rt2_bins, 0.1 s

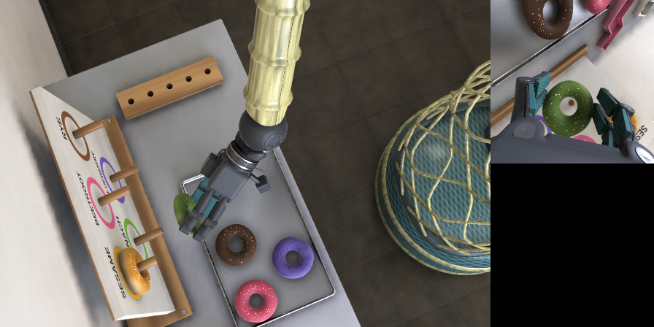R 858 -8 134, 70 41 -58, 27 59 76, 81. Camera 843 234 1428, -8 -24 -97, -95 32 0

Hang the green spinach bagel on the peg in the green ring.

0 131 128 126 121 121 135 72
